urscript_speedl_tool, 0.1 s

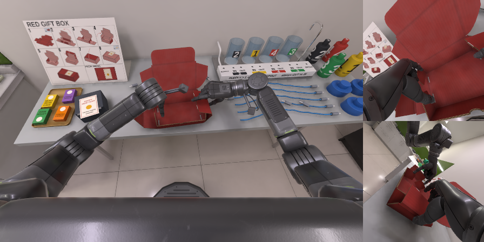R 95 511 418, -51 83 22, -86 -49 -15, 56, tips 15 -1 124, 15 95 126, 6 44 75, -10 40 66, -21 39 59. L -93 509 397, 3 100 2, 25 2 -97, 56, tips 15 2 125, 15 -96 126, 6 -44 73, -10 -40 64, -21 -39 58. Base. Head 0 58. Camera 1455, 0 85 53, 100 0 0

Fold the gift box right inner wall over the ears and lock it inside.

speedl(in_tool([0.000, 0.000, 0.000, 0.00, 0.00, 0.00]), a=5) # right
rq_move(107) # right
set_thumb([0.000, 0.000, 0.000]) # right
set_index([0.000, 0.000, 0.000]) # right
set_middle([0.000, 0.000, 0.000]) # right
set_ring([0.000, 0.000, 0.000]) # right
set_little([0.000, 0.000, 0.000]) # right
speedl(in_tool([-0.019, 0.003, -0.009, -0.05, -0.01, 0.04]), a=5) # left
rq_move(97) # left
set_thumb([0.000, 0.000, 0.000]) # left
set_index([0.000, 0.000, 0.000]) # left
set_middle([0.000, 0.000, 0.000]) # left
set_ring([0.000, 0.000, 0.000]) # left
set_little([0.000, 0.000, 0.000]) # left
set_base([0.000, 0.000, 0.00])
set_head([0.00, 0.00])
